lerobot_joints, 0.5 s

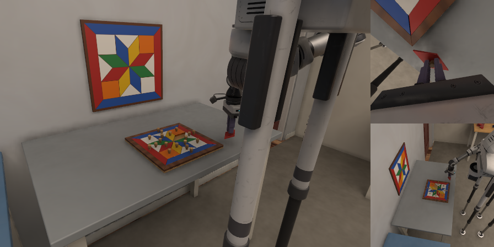R joints 107 108 -113 137 -95 62 -32, 462 -227 66, 0 -1 -100, 87 -50 0, 12. Torso joints 646. Base. Camera -80 493 449, 70 -60 -38, -64 -77 3
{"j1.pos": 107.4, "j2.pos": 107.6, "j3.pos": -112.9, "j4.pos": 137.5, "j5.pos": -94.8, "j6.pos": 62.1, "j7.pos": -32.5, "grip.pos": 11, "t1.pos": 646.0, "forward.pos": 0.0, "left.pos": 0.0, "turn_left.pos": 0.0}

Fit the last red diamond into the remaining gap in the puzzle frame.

{"j1.pos": 83.1, "j2.pos": 104.8, "j3.pos": -107.9, "j4.pos": 133.2, "j5.pos": -91.1, "j6.pos": 66.9, "j7.pos": -17.4, "grip.pos": 0, "t1.pos": 646.0, "forward.pos": 0.0, "left.pos": 0.0, "turn_left.pos": 0.0}
